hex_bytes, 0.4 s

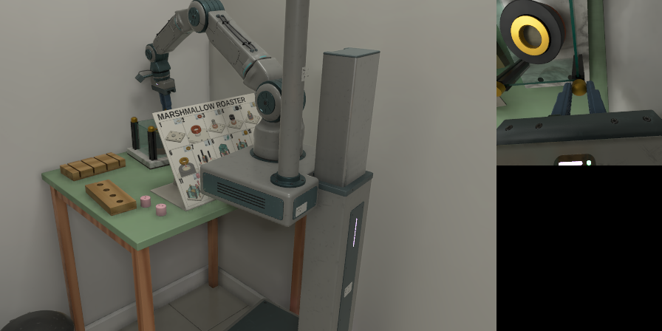R -313 452 1732, 11 99 9, -62 0 79, 22. Base. Camera 617, 1 37 93, 100 -2 0

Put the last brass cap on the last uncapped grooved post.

80A7F184C800800800FFF800800800
